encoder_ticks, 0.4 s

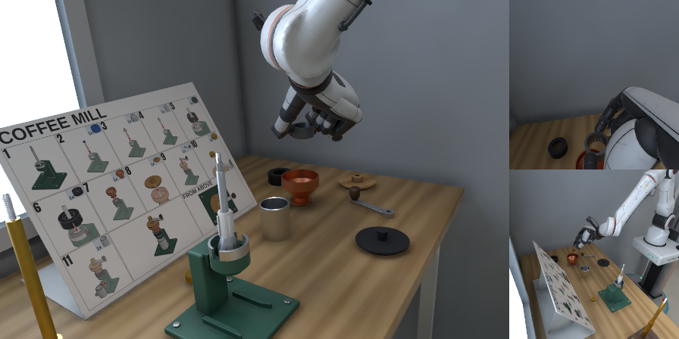R joints -12 24 111 132 -67 18, 678 -78 949, 61 -20 -77, -31 -95 0, 22, tips 24 37 155, 24 96 156, 9 63 89, -14 60 80, -31 59 73. Torso joints 507. Base. Camera 230 577 1168, 62 -70 -35, -77 -64 -8
1912,2326,3312,3545,1281,2249,22,24,37,155,24,96,156,9,63,89,-14,60,80,-31,59,73,507,0,0,2048

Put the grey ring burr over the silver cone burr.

1817,2191,3431,3516,1320,2191,7,25,47,152,26,86,152,9,64,90,-14,60,80,-30,59,73,507,0,0,2048
